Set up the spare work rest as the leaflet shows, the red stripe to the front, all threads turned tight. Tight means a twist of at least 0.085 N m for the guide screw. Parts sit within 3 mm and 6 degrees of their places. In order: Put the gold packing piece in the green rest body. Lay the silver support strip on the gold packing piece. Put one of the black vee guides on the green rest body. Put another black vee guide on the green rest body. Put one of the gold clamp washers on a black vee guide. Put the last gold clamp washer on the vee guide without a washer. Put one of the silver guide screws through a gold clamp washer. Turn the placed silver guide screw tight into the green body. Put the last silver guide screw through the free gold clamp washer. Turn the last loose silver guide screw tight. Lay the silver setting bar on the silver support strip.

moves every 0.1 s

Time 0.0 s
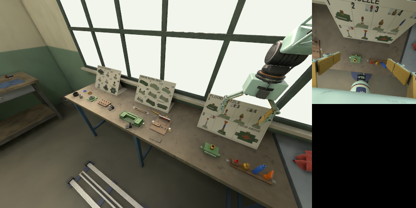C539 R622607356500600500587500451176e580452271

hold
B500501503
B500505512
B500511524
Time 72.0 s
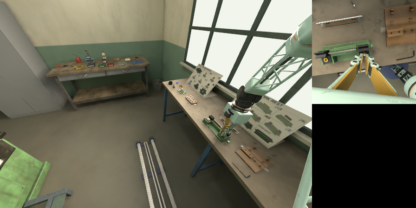C539 R625660367500600499495499400008e597478309

R502500504501540500500
R502500503501535500500
R502500502501527499510
R501500501501511499505
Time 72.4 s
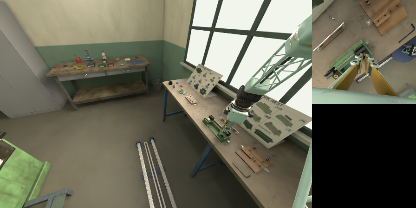C539 R626660369500600500451500413008e598478310

R500500499501492500500
R500500497500476500500
R499500496500466500500
R499500496500461500500
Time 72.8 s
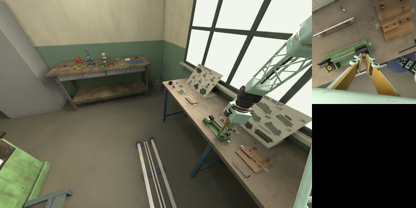C539 R626660368500600500488500401013e598478309

R500500495500459500500
R500500495500460500500
R501500496500460500500
R502500497500460500500
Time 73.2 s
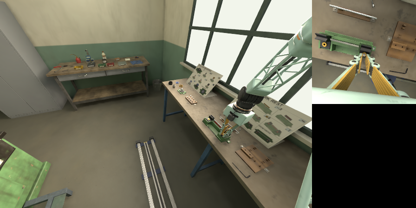C539 R626660366500600500548500412013e598477308

R503500497500460500500
R503500497500460500500
R503499497500464500500
R503500498500472500500
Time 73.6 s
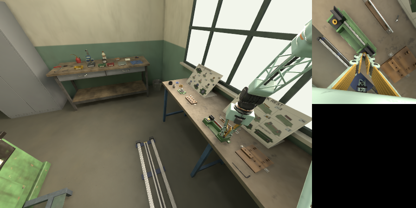C539 R627660364500600500588500452013e599477307

R502500499500486500486
R500500501500504500500
R498500502500520500500
R497500502500533500500
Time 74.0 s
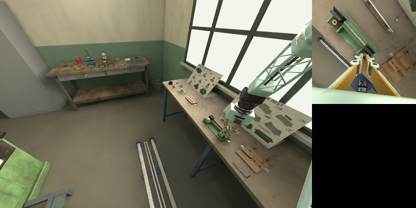C539 R627660365500600500581500442009e599477308

R497500503500539500500
R498500503500541500500
R498500504500541500500
R499500504500540500500
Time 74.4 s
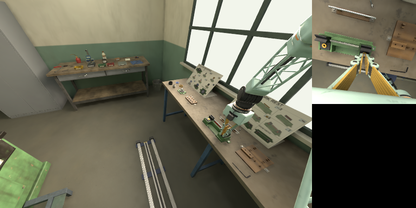C539 R626660366500600499532499405008e597477309

R499500504501540500500
R500500504501540500500
R501500504501540500500
R502500503501538500500
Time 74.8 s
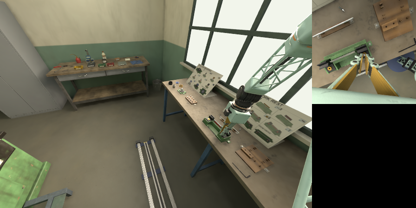C539 R626661368500600499471499404008e597478310

R502500503501530500500
R501500502501520500500
R501500501501510499500
hold
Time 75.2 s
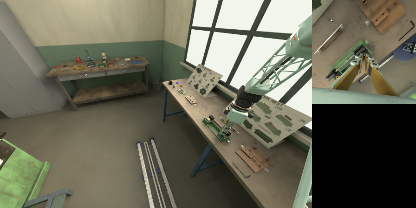C539 R626661369500600500447500415008e598478310

hold
R500499499500491500510
R500500498500481500504
R499500497500471500500
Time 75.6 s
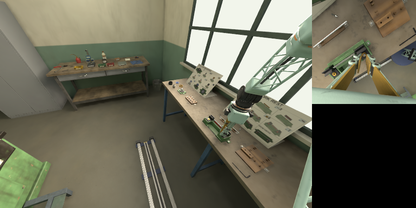C539 R626661368500600500465500406018e598478309

R499500496500463500500
R499500495500460500500
R500500495500459500500
R501500496500460500500
